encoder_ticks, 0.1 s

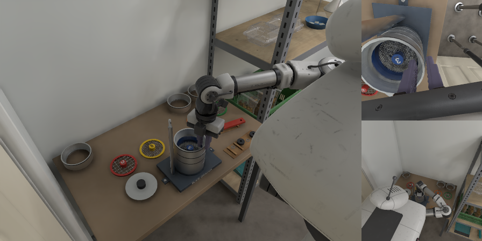R joints 77 101 -82 141 -75 86 -45, 537 -21 154, -2 3 -100, -95 -32 1, 17. Torso joints 676. Base. Camera 120 394 809, 58 -44 -68, -62 -79 -2
2927,3196,1118,3647,1199,3022,1535,17,676,0,0,2048

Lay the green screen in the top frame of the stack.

2930,3222,1192,3623,1272,3056,1522,17,676,0,0,2048
